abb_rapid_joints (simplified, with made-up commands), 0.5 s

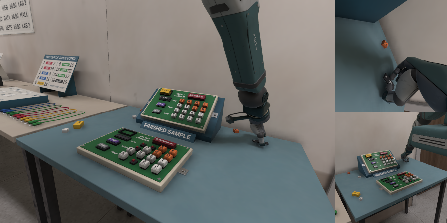R joints 21 97 44 -5 -36, 729 -268 0, 6 -41 -91, 99 12 2, 7, tips 17 28 106, 19 56 108, 6 44 72. Torso joints 842. Base. Camera 63 -249 272, 82 50 -29, 53 -85 5
MoveAbsJ [21.2,97.0,44.1,-5.2,-36.2], v10, fine, tool0;
g_MoveTo 6.5;
Set_thumb [17.0,28.2,106.4];
Set_index [18.7,56.0,108.1];
Set_middle [6.2,43.5,72.5];
Set_torso [842.3];
Set_base [0.0,0.0,0.0];

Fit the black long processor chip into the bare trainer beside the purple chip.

MoveAbsJ [23.2,98.6,38.7,5.0,11.8], v100, fine, tool0;
g_MoveTo 5.9;
Set_thumb [17.2,28.3,105.7];
Set_index [18.8,54.5,107.8];
Set_middle [6.2,43.5,72.3];
